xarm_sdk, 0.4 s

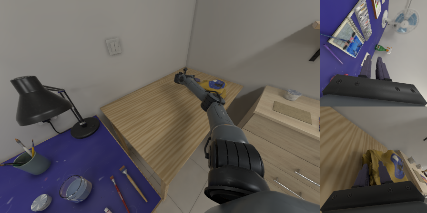R 140 -986 92, -70 -63 -33, -61 28 75, 30. L 543 321 176, 89 20 -41, 40 9 91, 18. Base. Head -72 42. Camera 186 -79 559, 23 -71 -67, -95 -31 0
right.set_servo_cartesian([139.7, -985.6, 92.0, 114.0, -35.3, -62.1])
right.set_gripper_position(269)
left.set_servo_cartesian([543.1, 320.8, 176.2, 114.0, 0.0, 102.9])
left.set_gripper_position(160)
base.move(0.0, 0.0, 0.0)
head.move(-71.9, 42.1)

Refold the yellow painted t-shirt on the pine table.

right.set_servo_cartesian([152.8, -984.9, 99.6, 114.0, -35.3, -62.4])
left.set_servo_cartesian([543.0, 320.7, 176.2, 114.0, 0.0, 102.9])
base.move(-0.1, 0.0, 0.0)
head.move(-71.8, 42.0)
